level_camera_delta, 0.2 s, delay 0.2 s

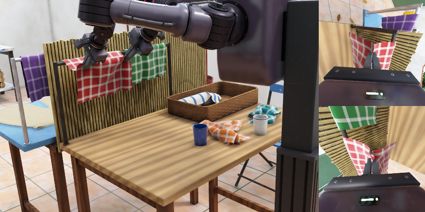R -148 244 1501, -66 68 33, 47 71 -52, 2. L -293 243 1370, -48 70 52, -47 -71 52, 2. Camera 583, -2 29 96, 100 5 0

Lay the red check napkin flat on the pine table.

R520544497503500502498 L520546496502500502498
